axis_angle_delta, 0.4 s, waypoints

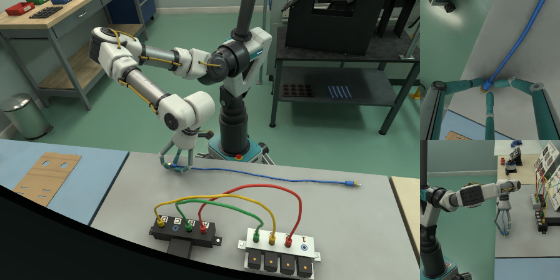R 246 -531 14, -32 -26 -91, 62 -79 1, 22, tips 0 -19 199, 12 9 197, -16 9 199. Base. Camera 814 -771 712, -58 42 -70, 65 76 -8

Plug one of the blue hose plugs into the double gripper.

position: -0.1 0.0 -0.5; rotation: 0.94 0.12 0.32 0.7; gripper: 1.7; thumb: 0.0 0.5 0.0; index: 0.1 -0.1 0.3; middle: 0.4 -0.2 0.0
base: 0.0 0.0 0.0
